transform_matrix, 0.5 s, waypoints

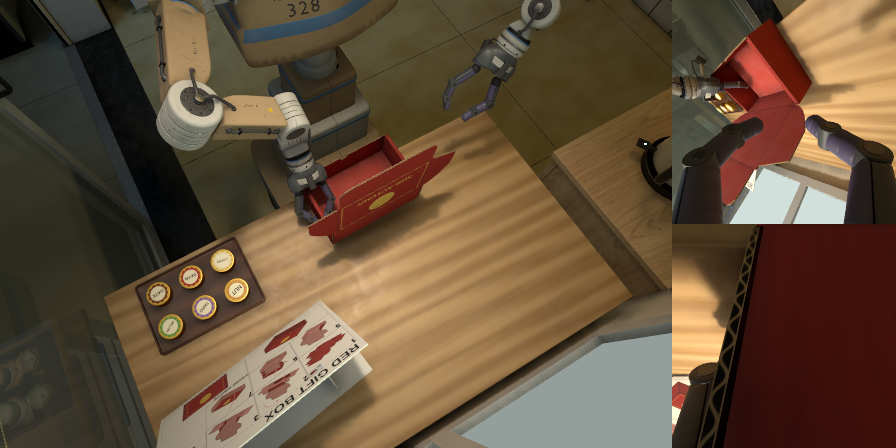R 446 -215 819, 61 -2 -79, 3 100 0, 4, tips 0 -16 145, 0 4 144. L 433 136 1002, 12 -66 -74, 53 67 -51, 39, tips 0 28 146, 0 -27 146. Base. Camera 801 -361 1808, -31 16 -94, 48 88 -1
right matrix: -0.788 0.026 0.615 0.446 0.020 1.000 -0.017 -0.215 -0.615 -0.001 -0.788 0.819; gripper: 0.004; thumb: 0.000 -0.016 0.145; index: 0.000 0.004 0.144
left matrix: -0.836 0.535 0.121 0.433 0.335 0.673 -0.660 0.136 -0.434 -0.511 -0.742 1.002; gripper: 0.039; thumb: 0.000 0.028 0.146; index: 0.000 -0.027 0.146
base: 0.000 0.000 0.000

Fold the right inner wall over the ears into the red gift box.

right matrix: -0.789 0.026 0.614 0.445 0.020 1.000 -0.017 -0.212 -0.615 -0.001 -0.789 0.820; gripper: 0.000; thumb: 0.000 -0.003 0.140; index: 0.000 -0.013 0.135
left matrix: -0.837 0.534 0.120 0.433 0.335 0.673 -0.659 0.139 -0.433 -0.511 -0.742 1.002; gripper: 0.038
base: 0.002 -0.016 0.000
